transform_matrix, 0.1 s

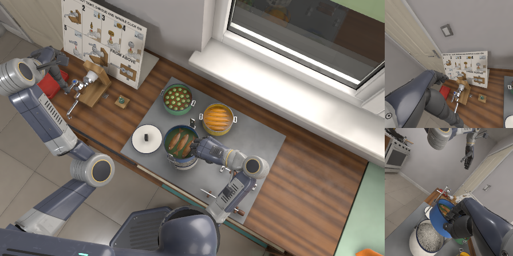R 342 -279 194, 27 36 -89, 55 71 45, 0, tips 16 40 124, 21 55 126, 5 52 125, -12 54 121, -27 49 109. L 600 81 425, 6 -15 -99, -99 -11 -4, 96, tips 15 12 123, 21 -106 124, 4 -106 125, -13 -107 122, -28 -104 102. Base. Camera 100 -216 1175, 33 -7 -94, -17 -99 1
right matrix: -0.792 0.548 0.270 0.342 0.610 0.705 0.361 -0.279 0.007 0.451 -0.893 0.194; gripper: 0.000; thumb: 0.016 0.040 0.124; index: 0.021 0.055 0.126; middle: 0.005 0.052 0.125; ring: -0.012 0.054 0.121; little: -0.027 0.049 0.109
left matrix: 0.104 -0.993 0.056 0.600 -0.982 -0.112 -0.150 0.081 0.155 -0.039 -0.987 0.425; gripper: 0.096; thumb: 0.015 0.012 0.123; index: 0.021 -0.106 0.124; middle: 0.004 -0.106 0.125; ring: -0.013 -0.107 0.122; little: -0.028 -0.104 0.102
base: 0.000 0.000 0.000

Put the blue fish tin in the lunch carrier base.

right matrix: -0.792 0.546 0.273 0.343 0.610 0.705 0.361 -0.280 0.004 0.452 -0.892 0.160; thumb: 0.016 0.076 0.105; index: 0.019 0.031 0.115; middle: 0.005 0.044 0.121; ring: -0.012 0.049 0.119
left matrix: 0.104 -0.993 0.056 0.600 -0.983 -0.111 -0.149 0.081 0.154 -0.039 -0.987 0.425
